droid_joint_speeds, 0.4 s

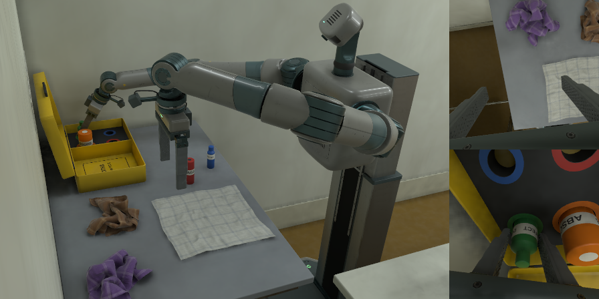R joints 74 51 -75 42 -106 55 -165, 804 -693 63, 47 -19 -86, 38 93 0, 50. L joints 120 29 -105 74 -65 98 -136, 678 211 386, 0 0 -100, 0 -100 0, 128. Torso joints 684. Base. Camera 973 1223 1045, -34 -80 -49, -93 37 4

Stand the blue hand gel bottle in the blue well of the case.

[0.03, 0.02, -0.04, 0.03, 0.02, 0.00, 0.02, 0.61, 0.01, 0.00, 0.00, -0.01, 0.01, 0.01, 0.00, 0.00, 0.035, 0.000, 0.000, 0.000]
